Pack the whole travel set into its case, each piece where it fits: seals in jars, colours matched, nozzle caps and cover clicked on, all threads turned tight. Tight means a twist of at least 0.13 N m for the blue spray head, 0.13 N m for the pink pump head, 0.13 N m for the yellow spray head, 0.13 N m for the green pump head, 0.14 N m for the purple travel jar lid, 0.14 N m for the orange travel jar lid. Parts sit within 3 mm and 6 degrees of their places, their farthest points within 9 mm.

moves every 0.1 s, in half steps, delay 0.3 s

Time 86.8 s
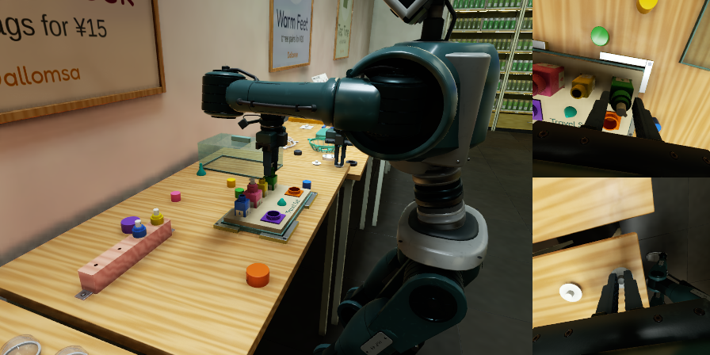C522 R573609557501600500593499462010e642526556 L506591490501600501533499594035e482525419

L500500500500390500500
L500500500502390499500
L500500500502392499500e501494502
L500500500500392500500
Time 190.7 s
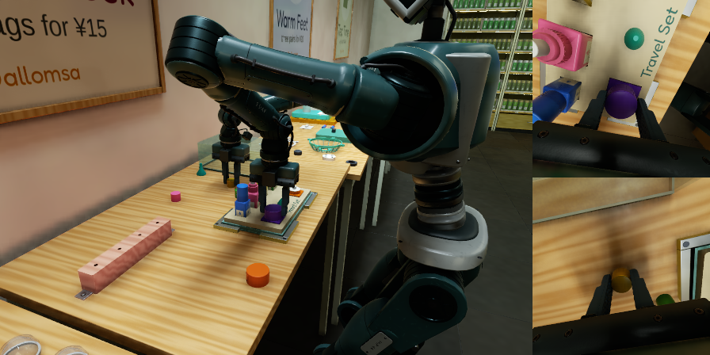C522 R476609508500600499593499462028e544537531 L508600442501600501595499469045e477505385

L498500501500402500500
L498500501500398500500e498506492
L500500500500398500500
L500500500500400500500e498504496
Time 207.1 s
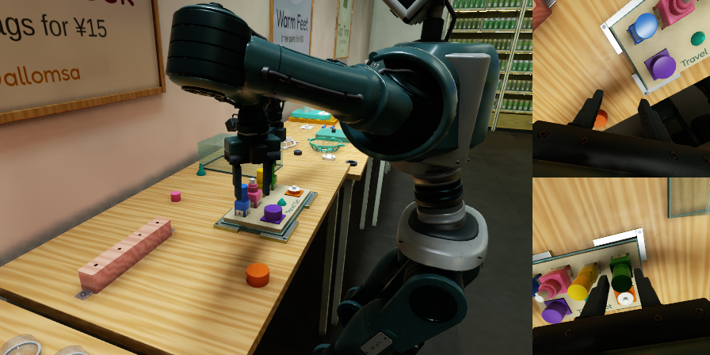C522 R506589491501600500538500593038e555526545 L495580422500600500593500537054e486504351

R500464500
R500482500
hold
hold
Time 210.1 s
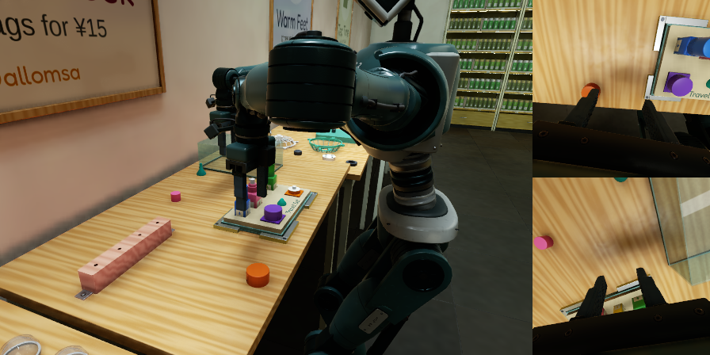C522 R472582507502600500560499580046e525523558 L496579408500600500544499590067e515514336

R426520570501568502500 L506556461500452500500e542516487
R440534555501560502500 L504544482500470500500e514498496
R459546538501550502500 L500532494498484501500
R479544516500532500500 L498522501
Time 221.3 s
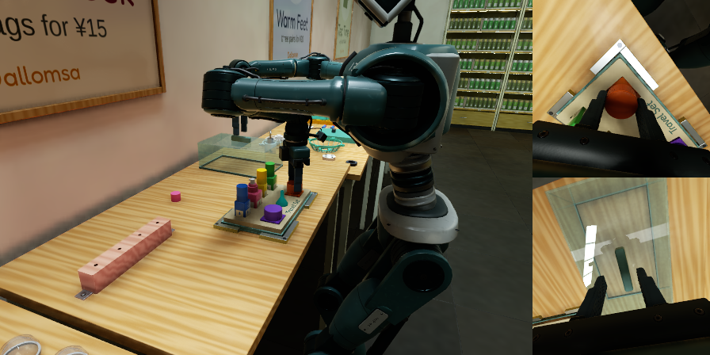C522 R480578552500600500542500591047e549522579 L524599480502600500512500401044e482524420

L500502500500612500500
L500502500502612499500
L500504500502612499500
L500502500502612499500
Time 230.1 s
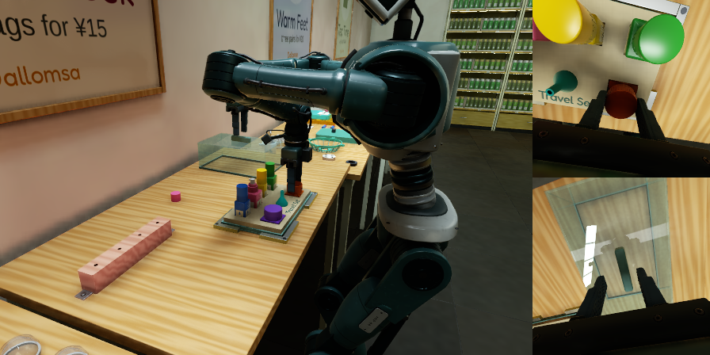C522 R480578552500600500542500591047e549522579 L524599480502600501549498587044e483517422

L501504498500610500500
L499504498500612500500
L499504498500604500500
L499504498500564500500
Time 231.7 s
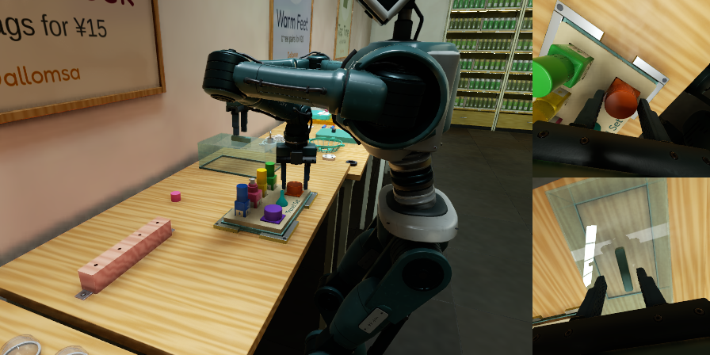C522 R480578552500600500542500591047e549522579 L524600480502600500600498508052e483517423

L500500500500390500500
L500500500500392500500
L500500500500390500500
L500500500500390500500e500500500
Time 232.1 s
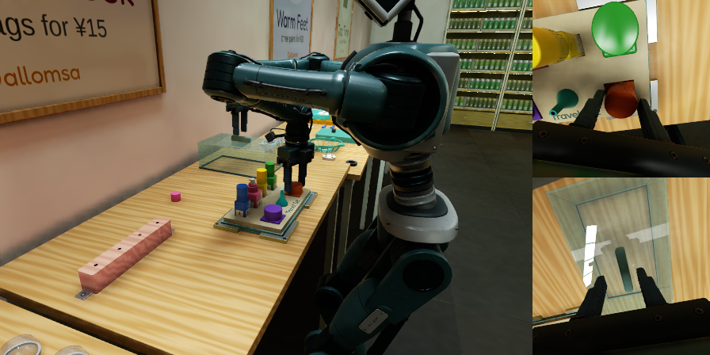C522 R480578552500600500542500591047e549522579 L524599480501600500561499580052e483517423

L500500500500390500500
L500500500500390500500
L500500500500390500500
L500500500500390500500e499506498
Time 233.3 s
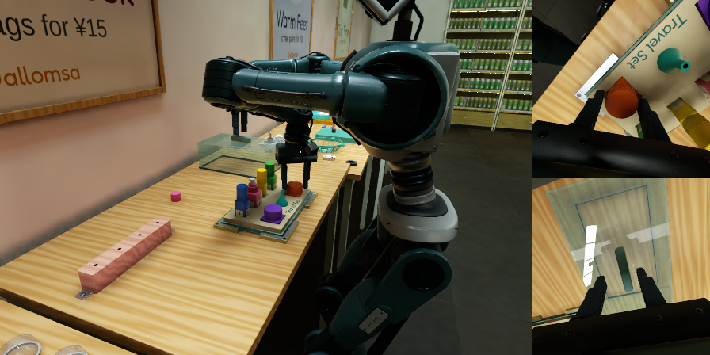C522 R480578552500600500542500591047e549522579 L524599480502600500404502472052e482521422

L500500500500392500500
L500502500500388500500e499506498
L500502500500388500500
L500500500500390500500
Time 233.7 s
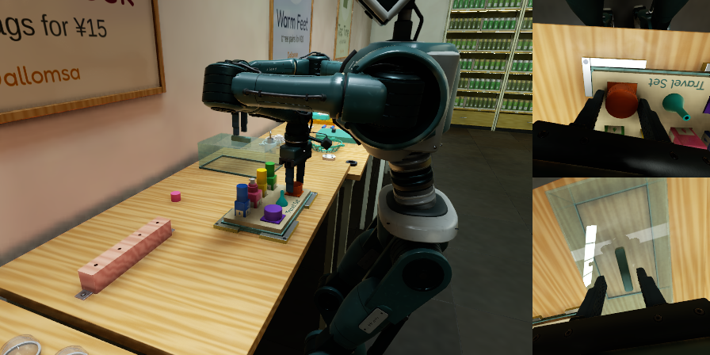C522 R480578552500600500542500591047e549522579 L524599480502600500456500410052e482522421

L500500500500400500500
L500500500500436500500
hold
hold
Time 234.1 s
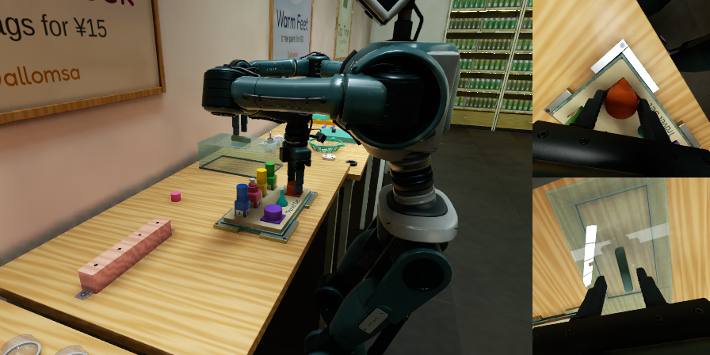C522 R480578552500600500542500591047e549522579 L524600480502600500538500407052e482525420

L500500500500500500488
hold
hold
hold
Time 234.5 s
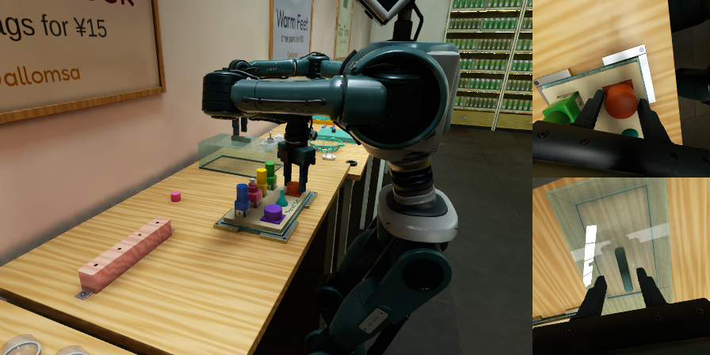C522 R480578552500600500542500591047e549522579 L524600480502600501562499422052e482526420

L500500500500508500500
L500500500500546500495
L500502500500588500500
L500502500500606500500
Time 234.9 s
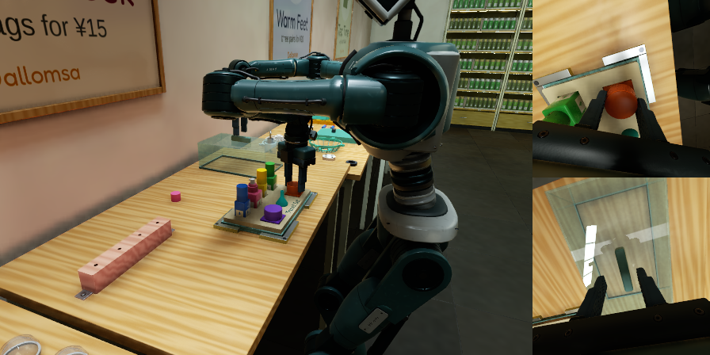C522 R480578552500600500542500591047e549522579 L524600480502600501562499422044e482526420

L500502500500608500500e502482506
L500502500500610500500
L500502500500610500500
L500502500500610500500
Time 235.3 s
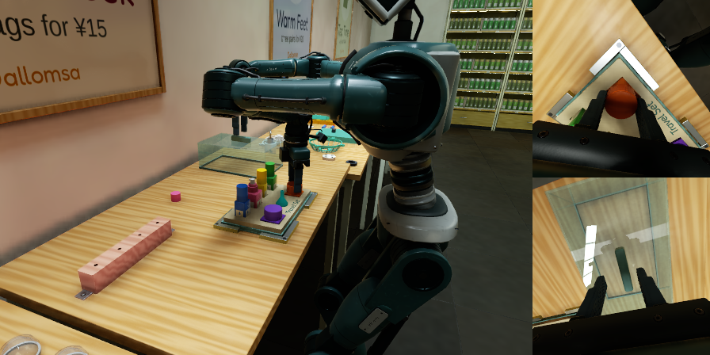C522 R480578552500600500542500591047e549522579 L524600480502600500512500401044e482524420

L501502502502610499500
L501502502502610499500
L501502502502610499500
L501502502500610500500
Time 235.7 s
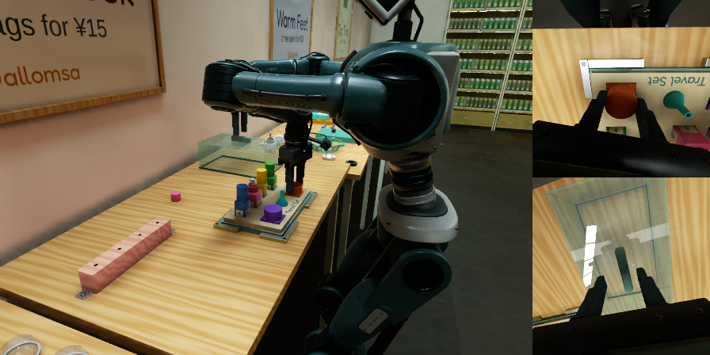C522 R480578552500600500542500591047e549522579 L524600480501600500434501425044e482522422

L501502502500610500500
L501502502501610498500
L501502502501610498500
L500502500502612499500
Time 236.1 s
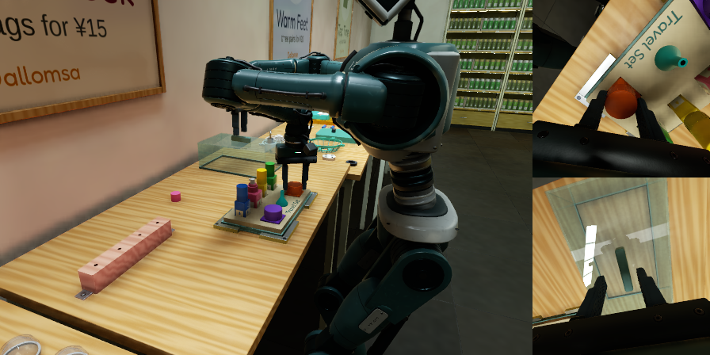C522 R480578552500600500542500591047e549522579 L524600480501600500400501498044e482520422

L502502499502610499500
L502502499500610500500
L502502499499610498500
L502502499499610498500
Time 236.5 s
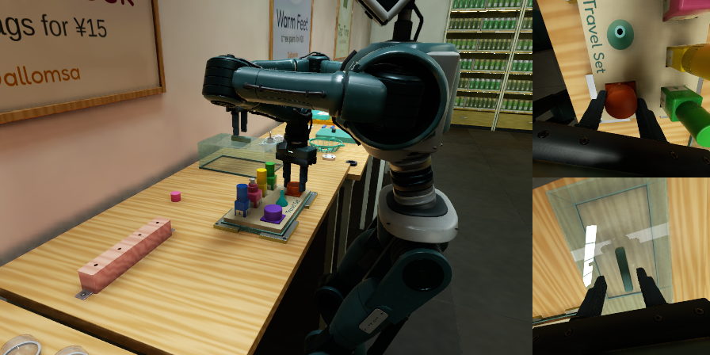C522 R480578552500600500542500591047e549522579 L524600480501600500432501573044e483519422

L502502499499610498500e504490507
L502502499499610498500
L502502499500610500500
L502502499500610500500
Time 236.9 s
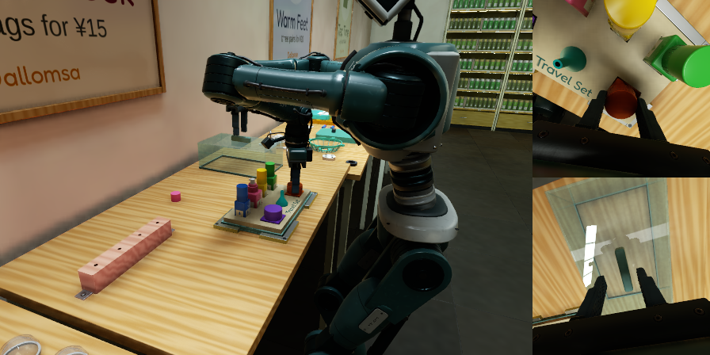C522 R480578552500600500542500591047e549522579 L524600480501600501508499600044e483518423

L502502499499610498500
L499502498499610498500
L499502498500610500500
L499502498500610500500
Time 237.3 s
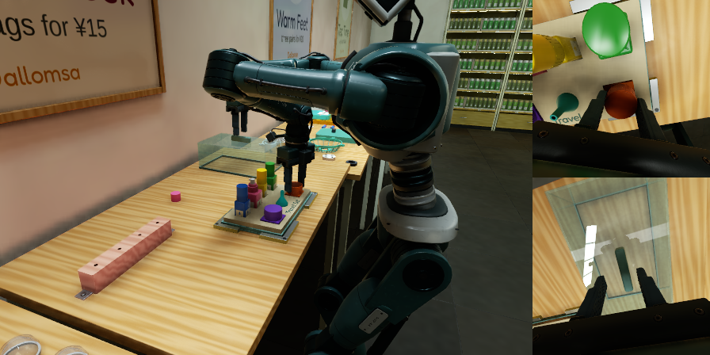C522 R480578552500600500542500591047e549522579 L524600480501600501580499560044e483517423

L500502500500602500500
L500502500500562500500
L502502499500522500500
hold
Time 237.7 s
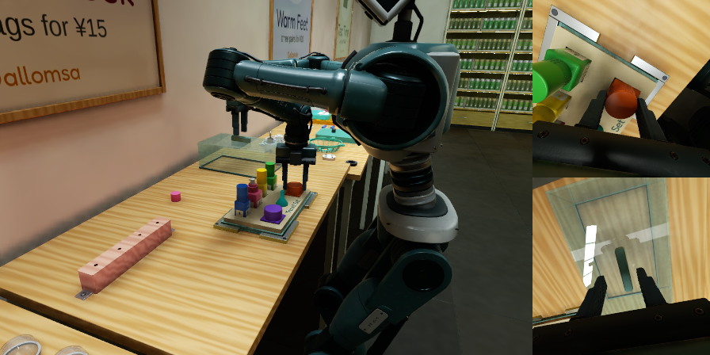C522 R480578552500600500542500591047e549522579 L524600480502600501598498481044e483516423

hold
L502500499499500498510
L502500499499494498508
L500500500500464500500
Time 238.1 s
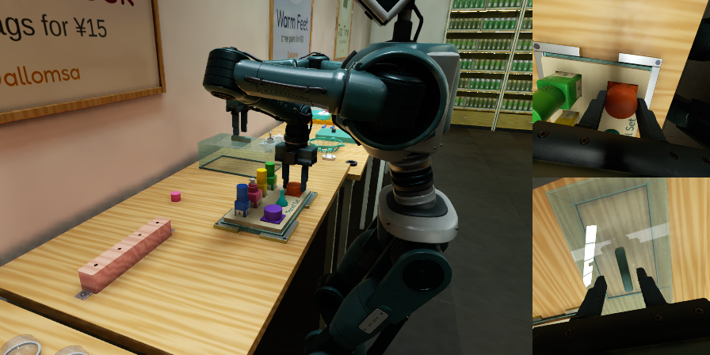C522 R480578552500600500542500591047e549522579 L524600480501600501589499454044e483516423

L498500501498434501500
L498500501498420501500e501496502
L500500500500418500500
L500498500500418500500
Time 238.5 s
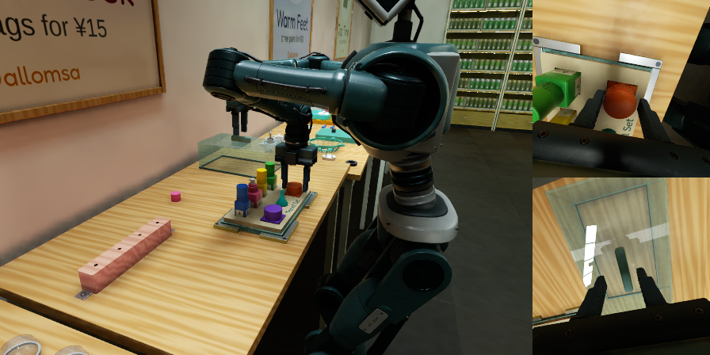C522 R480578552500600500542500591047e549522579 L524600480502600500593498464052e483516423

R500500500 L500498500500422500500
L501500502500452500500
hold
L500500500
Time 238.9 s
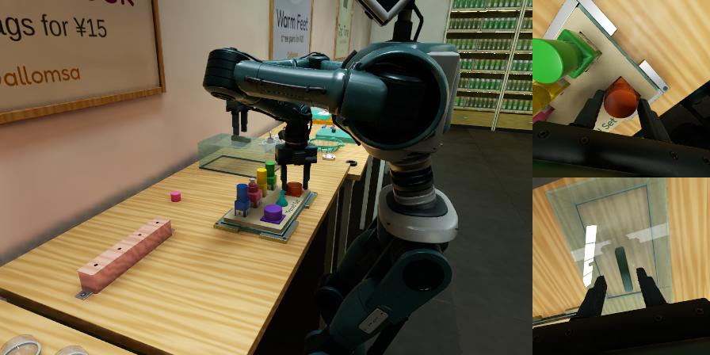C522 R480578552500600500542500591047e549522579 L524600480502600500597498525052e483516423

L500500500500500500489
hold
hold
L500500500
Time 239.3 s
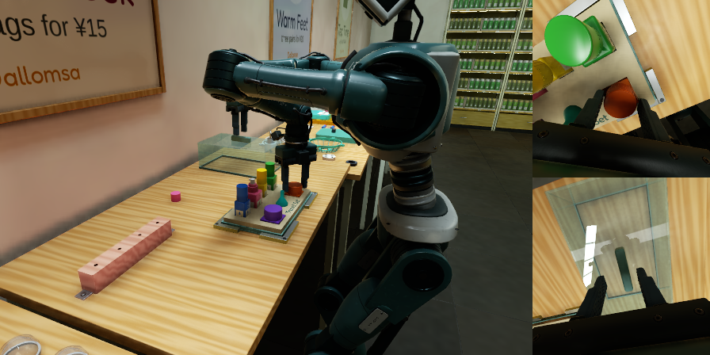C522 R480578552500600500542500591047e549522579 L524600480502600500589498545052e483517423

L500500500500502500500
L500502500500512500496
L500504500500524500500
L500504500500544500500
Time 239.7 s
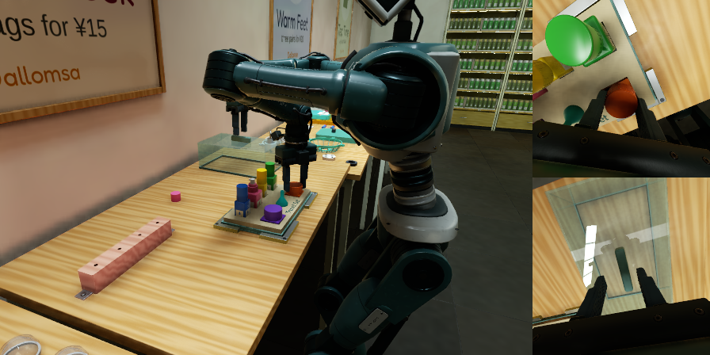C522 R480578552500600500542500591047e549522579 L524600480502600500589498545044e483517423

L500504500500562500500
L502504499500570500500
L502504499500576500500
L502502501501576498500
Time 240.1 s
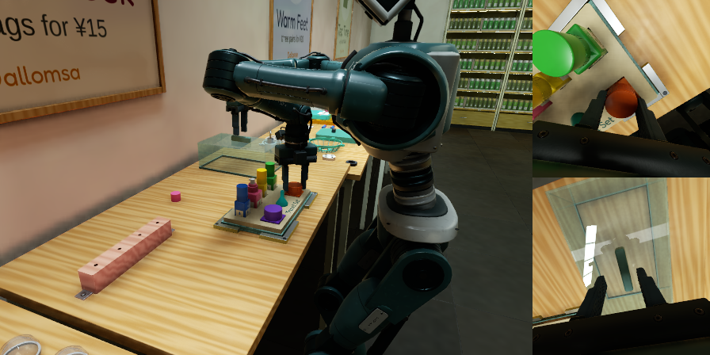C522 R480578552500600500542500591047e549522579 L524600480502600500597498523044e483517423

L502502501501570498500
L502502501500546500500
hold
L502500499500508500500
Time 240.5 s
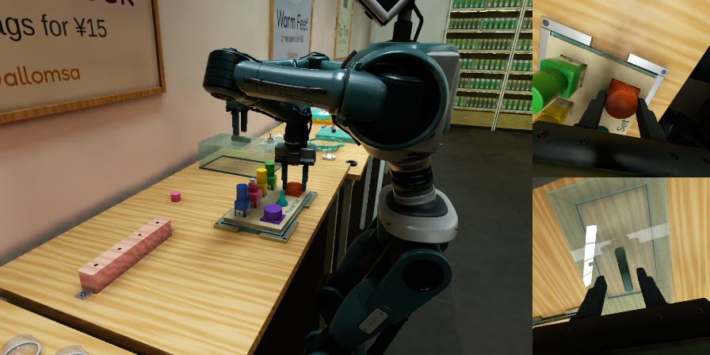C522 R480578552500600500542500591047e549522579 L524600480502600500596498472045e483516423

hold
L502500499501504498510
hold
L502500499500504500500
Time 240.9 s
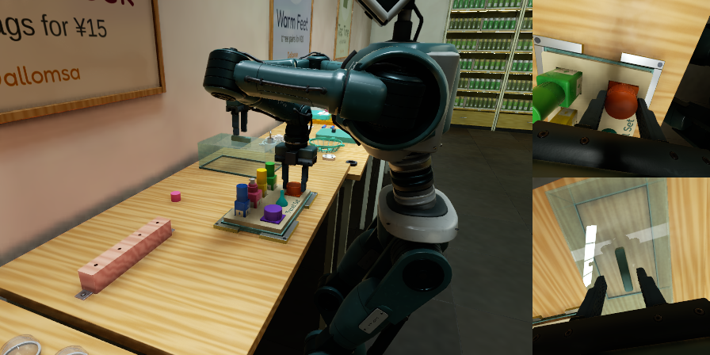C522 R480578552500600500542500591047e549522579 L524600480501600500592499460044e483516424

hold
L498496501500498500500
L498476501500488500500
L498450501500478500500e501466489
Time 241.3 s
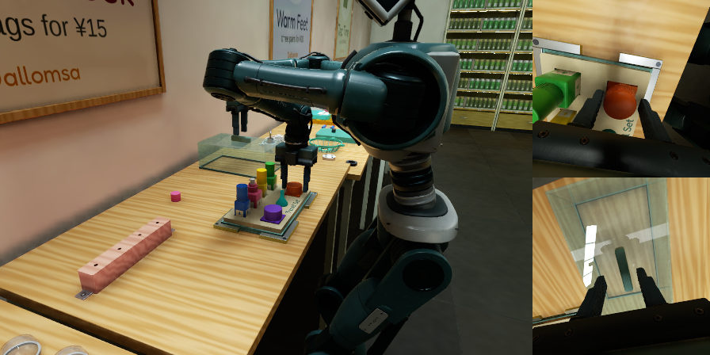C522 R480578552500600500542500591047e549522579 L524600480502600500591498458054e483516423

L490424501500466500500e503450481
L477412498500458500497e504446470
L450422499500456500500
L423440498498454501500
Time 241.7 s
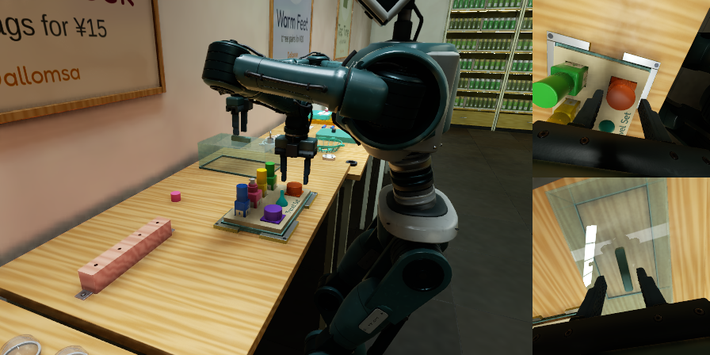C522 R480578552500600500542500591047e549522579 L524592480502600500595498469054e483513422

L406472498498452501500
L398498499501452502500
L394514498501454502500
L394520498501454502500
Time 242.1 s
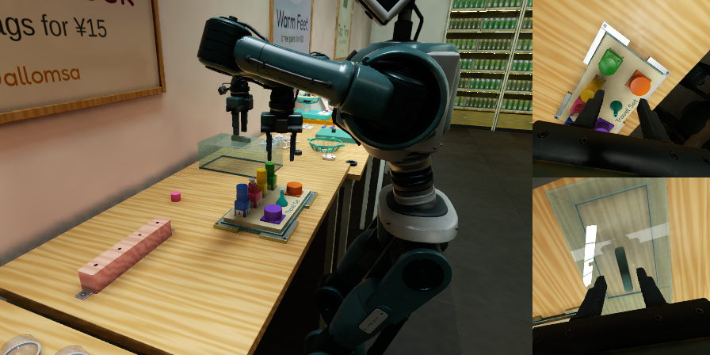C522 R480578552500600500542500591047e549522579 L511577480502600501600498504051e483503413

L396522499499454502500e496514493
L394522500498452501500e497516503
L394522500500452500500e497518503
L394522498501454502500
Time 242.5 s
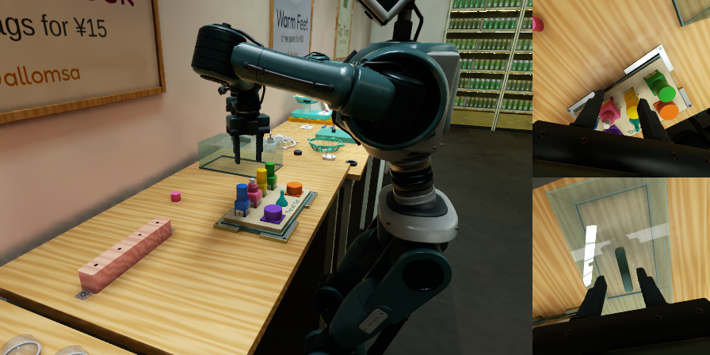C522 R480578552500600500542500591047e549522579 L487580480501600501592499539051e482507407

L394522500501454502500
L396522499499454502500
L396524499499452502500
L402526499501454502500
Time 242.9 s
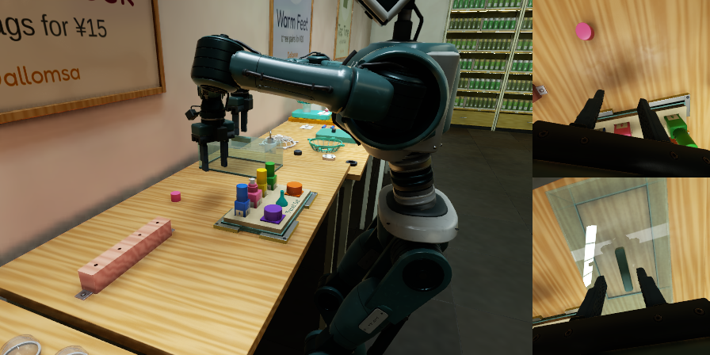C522 R480578552500600500542500591047e549522579 L464585479501600501572499569051e481511408

L421538501501460502500
L449548501501468502500
L476542502499478502500
L492532502499488502500
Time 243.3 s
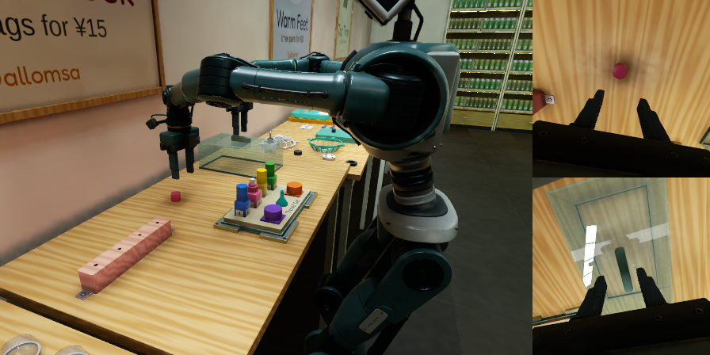C522 R480578552500600500542500591047e549522579 L441590479501600500543499590051e481519416

L499524502
L501520502
L501512502
hold
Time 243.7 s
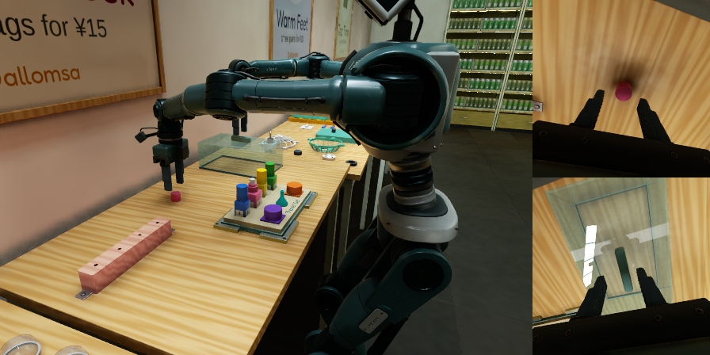C522 R480578552500600500542500591047e549522579 L436599479500600500529500596051e482526423

hold
L501514504500500500490
L500528506
L499532504
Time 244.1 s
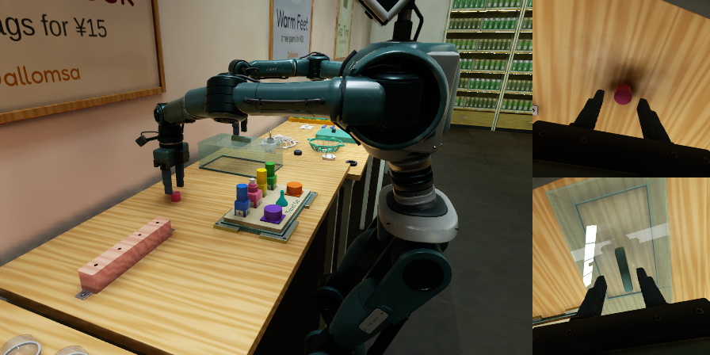C522 R480578552500600500542500591047e549522579 L436601479500600500530500596051e483528423

L499526502
L500516500
hold
hold
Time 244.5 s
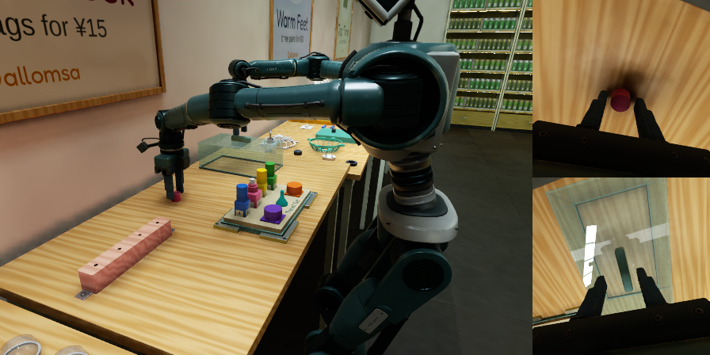C522 R480578552500600500542500591047e549522579 L436607480500600500530500596041e484531425

L500500500502500499481
hold
L500500500500500500500
hold
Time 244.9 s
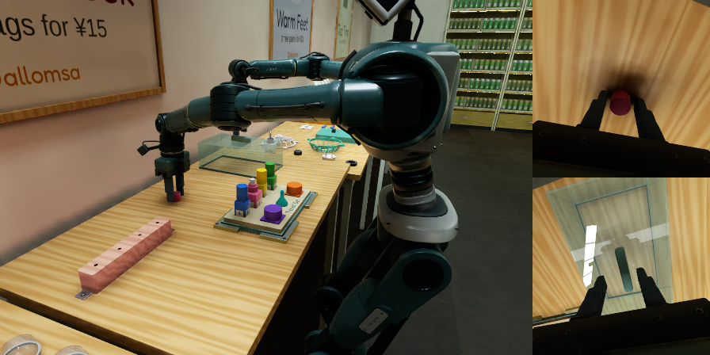C522 R480578552500600500542500591047e549522579 L436608480500600500530500596041e484533426

hold
hold
L500500500500500500493
L500500500500500500504
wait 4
L504478499
L510456497
L528446490
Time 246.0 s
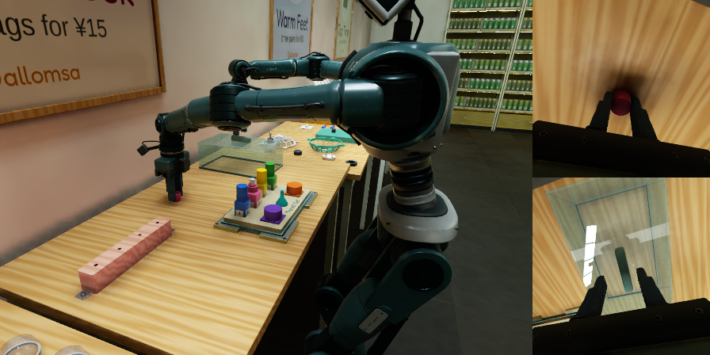C522 R480578552500600500542500591047e549522579 L436608480500600500530500596027e484533426

L551446482
L570448475e488436433
L581454472e495438435
L586458473
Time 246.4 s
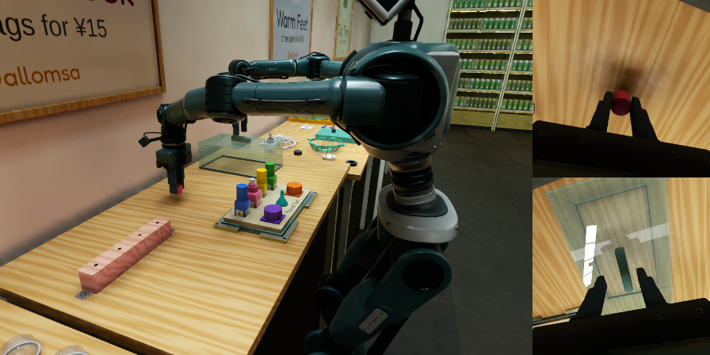C522 R480578552500600500542500591047e549522579 L439600479500600500530500596027e482526420

L584458473
L584458473501500496500
L584458473
L586458473
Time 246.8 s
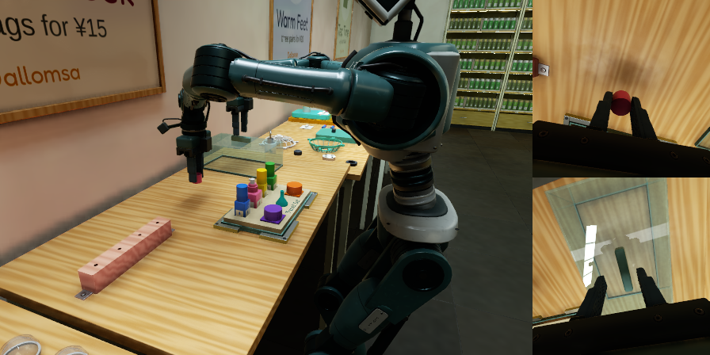C522 R480578552500600500542500591047e549522579 L456590474499600500530500595027e480513406

L584458473e514458467
L582460474
L578468475
L561496479
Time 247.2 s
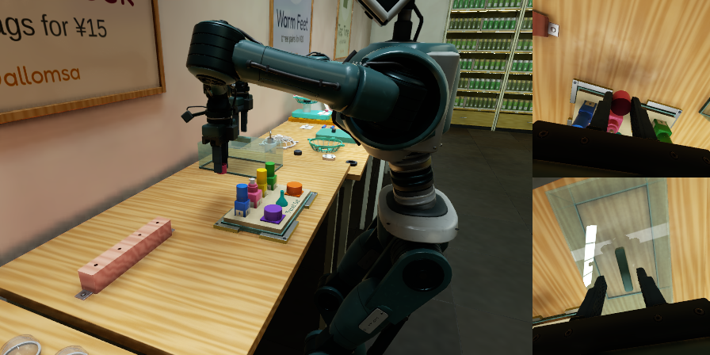C522 R480578552500600500542500591047e549522579 L475580467501600501530499595027e482505395

L540522487
L519530495
L506524500
L502520499
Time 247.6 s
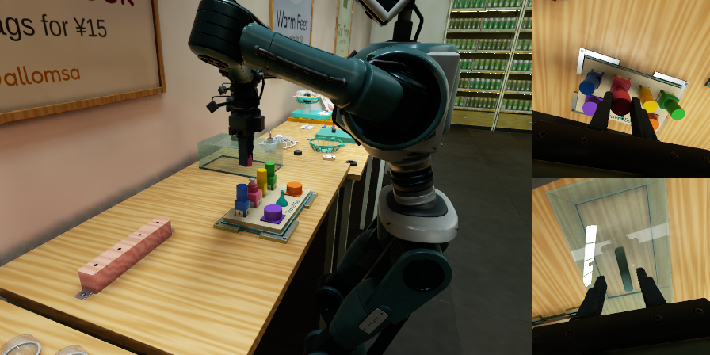C522 R480578552500600500542500591047e549522579 L491574462501600500530500595027e485499390

L500518500
hold
hold
hold
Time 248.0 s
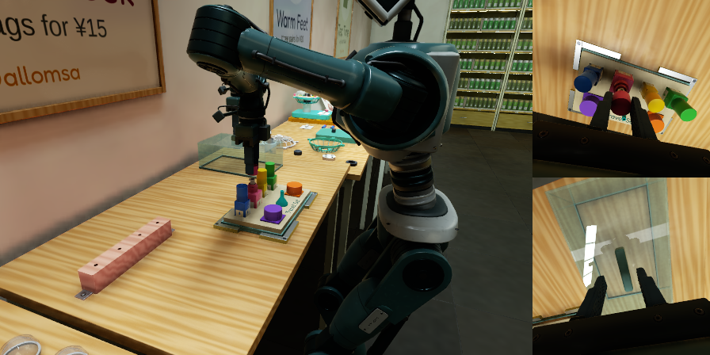C522 R480578552500600500542500591047e549522579 L494580461502600500530500595027e484501391

R502514506500500500481 L500510500502500499490
R503530510 L500522500
R502536508 L500526500e498506507
R501530504500500500475 L500524500
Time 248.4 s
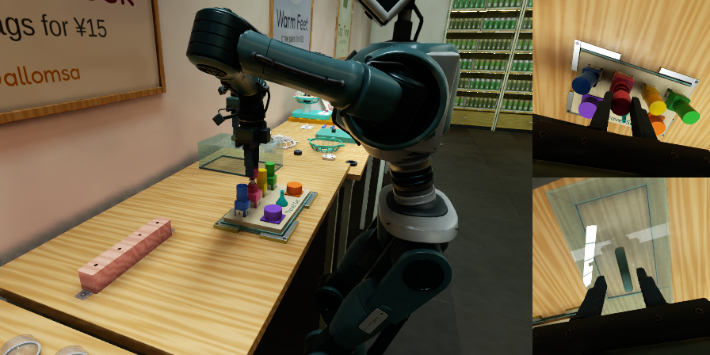C522 R480578552500600500542500591047e549522579 L494581461501600500530500595027e483502391

R501518502 L500522500
L500524500
L500522500
L500528500
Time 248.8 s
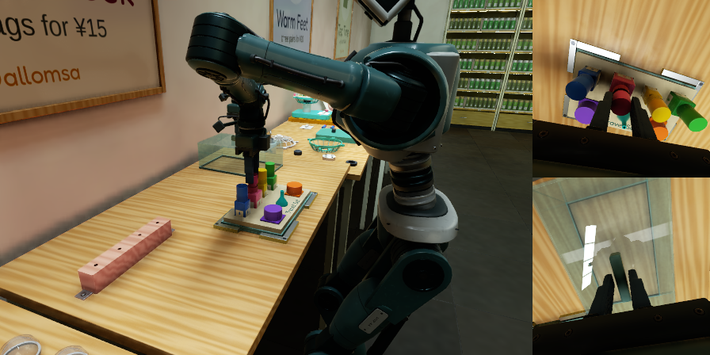C522 R481585554500600500542500591019e550525580 L494586461502600501530499595027e483504392

L500530500
hold
hold
R496480501500504500500 L500514500
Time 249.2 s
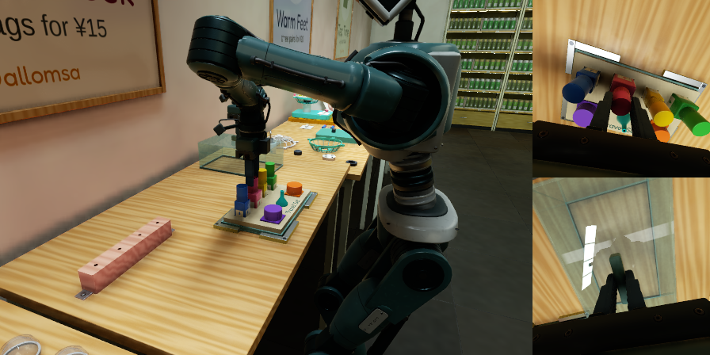C522 R481585554500600500542500591015e550525580 L494588461501600501530499595027e482505393

R498454499500512500500 L500502500499500498511
R498426494500522500500 L500500500
R503412489500530500500e499456496 L502496499
R509410473500536500500e497458495 L500474500
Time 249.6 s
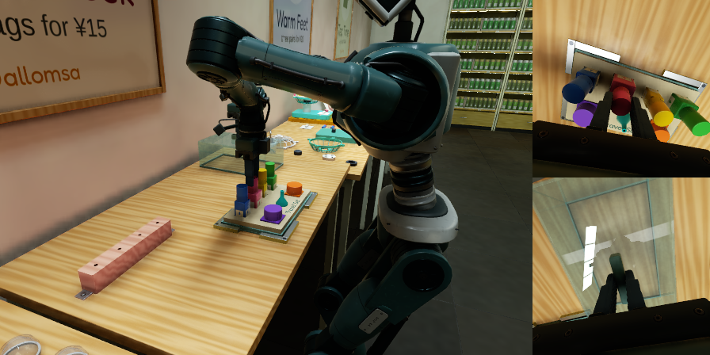C522 R481582554500600500545500589015e550524580 L494588461501600501530499595027e482505392

R515418455500538500500e492466492 L495452495
R520434435500536500500e489472491 L476450473
R522454421500536500500e484474486 L455460450
R524472413500538500500 L438478432498500501500
